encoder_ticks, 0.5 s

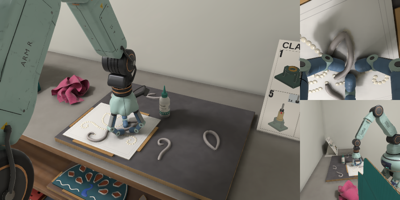R joints 8 29 114 3 29 146, 419 -60 21, -1 0 -100, -91 -41 0, 19, tips 0 -18 132, 15 9 132, -15 9 133. Torso joints 244. Base. Camera -212 -310 575, 81 21 -54, 23 -97 -4
2135,2374,3343,2080,2374,3706,19,0,-18,132,15,9,132,-15,9,133,244,0,0,2048

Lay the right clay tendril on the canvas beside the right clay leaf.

2119,2357,3285,2070,2449,3697,24,0,-21,132,18,11,132,-17,10,133,244,0,0,2048
